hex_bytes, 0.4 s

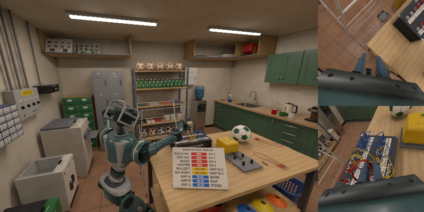R 349 634 1429, 59 61 53, 66 1 -75, 13. L -237 547 1416, 30 90 32, 73 0 -68, 30. Base. Camera 862, 0 23 97, 100 1 0

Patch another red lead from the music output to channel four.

6237468D17FF7597FFFFF800800800800800800BAD800800800
